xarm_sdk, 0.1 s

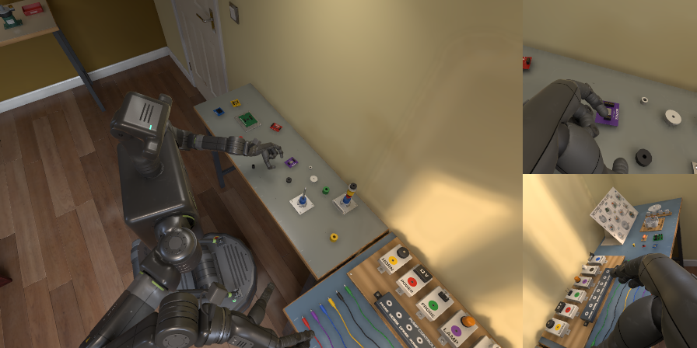R 206 -463 1321, 79 29 -54, 32 -95 -4, 96, tips 15 -12 123, 21 106 124, 4 106 125, -13 107 122, -28 104 102. L 450 155 936, 44 -56 -70, -76 -65 5, 37, tips 16 -12 114, 15 -83 118, 7 -44 74, -10 -40 66, -21 -39 60. Base. Camera 126 -534 1962, 19 53 -83, 94 -34 -1
right.set_servo_cartesian([205.8, -462.7, 1320.8, -175.7, -57.5, 14.9])
right.set_gripper_position(850)
right.move_thumb(14.9, -12.0, 123.1)
right.move_index(21.1, 105.6, 124.2)
right.move_middle(3.9, 106.3, 125.3)
right.move_ring(-12.5, 106.7, 121.6)
right.move_little(-28.2, 104.4, 102.2)
left.set_servo_cartesian([449.6, 155.1, 935.9, 176.2, -45.8, -46.6])
left.set_gripper_position(324)
left.move_thumb(15.8, -11.8, 113.7)
left.move_index(15.1, -83.2, 117.7)
left.move_middle(6.7, -43.7, 73.8)
left.move_ring(-10.1, -40.3, 65.9)
left.move_little(-21.5, -39.1, 59.6)
base.move(0.0, 0.0, 0.0)

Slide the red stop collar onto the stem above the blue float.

right.set_servo_cartesian([205.7, -462.9, 1320.6, -175.6, -57.4, 14.8])
left.set_servo_cartesian([442.7, 213.2, 932.0, 176.3, -41.8, -38.1])
left.set_gripper_position(193)
left.move_thumb(16.8, -23.8, 106.7)
left.move_index(16.1, -73.2, 107.7)
left.move_middle(6.6, -43.7, 73.9)
left.move_ring(-10.2, -40.4, 66.0)
left.move_little(-21.3, -39.2, 59.6)
base.move(0.1, -0.1, 0.0)
